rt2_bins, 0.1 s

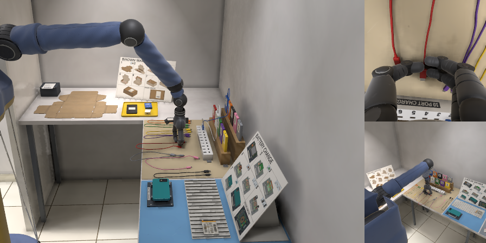R 267 -1027 1, 3 0 -100, 98 19 3, 2, tips 0 -14 157, 15 7 159, -15 13 159. Base. Camera -1655 -1013 1012, 91 -1 -42, 0 -100 3

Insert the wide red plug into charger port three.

0 128 128 132 128 128 128 255 128 128 128 128 128 128 128 128 128 128 128 128
